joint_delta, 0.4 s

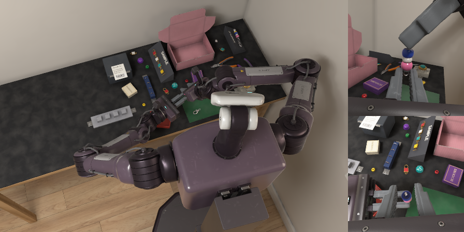R joints 74 41 -91 121 -51 -47 -56, 486 -21 203, 60 29 -75, 44 -90 1, 28. L joints 36 43 -88 89 23 28 -130, 483 -14 142, 42 -91 4, -91 -42 0, 11. Torso joints 859. Base. Camera -260 251 1521, 43 -13 -90, -25 -97 2

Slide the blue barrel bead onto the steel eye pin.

R500499500501498499502500 L500501500501501500500489 B533482635
